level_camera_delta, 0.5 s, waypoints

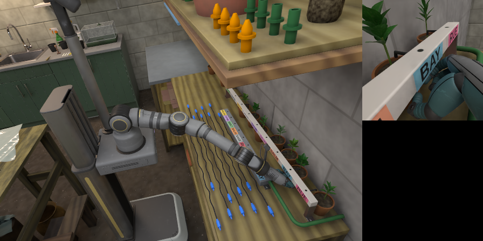R 345 789 569, 74 63 24, 31 0 -95, 11, tips 14 23 90, 14 56 91, 5 37 62. Base. Camera 814, -8 60 80, 99 13 0

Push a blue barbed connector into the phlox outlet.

R409443491500500500501t500499500i500500500m500500500 B500500500
